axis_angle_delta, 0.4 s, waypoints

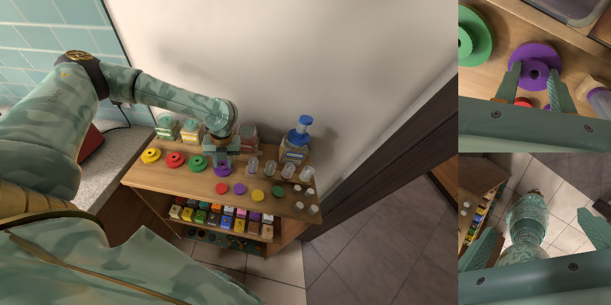R 299 -340 323, 0 -1 -100, -49 -87 1, 110. L 432 209 30, 0 0 -100, 46 -89 0, 36. Base. Head 27 48. Camera 147 36 464, 59 31 -74, 46 -89 0

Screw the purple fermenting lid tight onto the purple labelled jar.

right position: 0.0 0.0 0.0
left position: 0.0 0.1 3.0; rotation: 0.00 0.01 1.00 11.3; gripper: 3.1
base: 0.0 0.0 0.0
head: -0.1 0.0
